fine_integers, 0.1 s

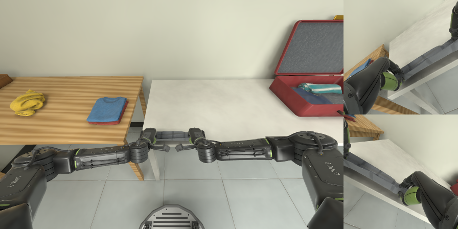R 474 -101 39, 27 8 -96, 96 0 27, 0, tips 13 47 121, 19 57 125, 4 55 124, -12 54 120, -27 53 109. L 473 94 40, 27 -8 -96, -96 0 -27, 0, tips 15 -45 122, 21 -56 126, 4 -54 125, -13 -49 121, -28 -51 110. Base. Head 0 46. Camera 103 0 625, 69 0 -72, 0 -100 0
47409,-10097,3931,21036,21173,3759,0,1335,4708,12087,1934,5717,12511,390,5522,12444,-1249,5384,11955,-2724,5345,10919,47339,9413,3958,-20963,21154,-3762,0,1471,-4480,12210,2078,-5566,12597,429,-5434,12469,-1289,-4944,12135,-2768,-5133,10952,0,0,0,7,8009

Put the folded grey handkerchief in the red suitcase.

48652,-10090,7037,20861,21092,4074,0,1910,7163,10707,1989,3845,11666,470,4781,12076,-1248,5367,11947,-2716,5341,10920,48554,9412,6994,-20795,21020,-4006,0,1961,-7370,10610,1967,-3468,11639,429,-4534,12069,-1289,-4894,12135,-2763,-5085,10952,-20,2,0,7,7991
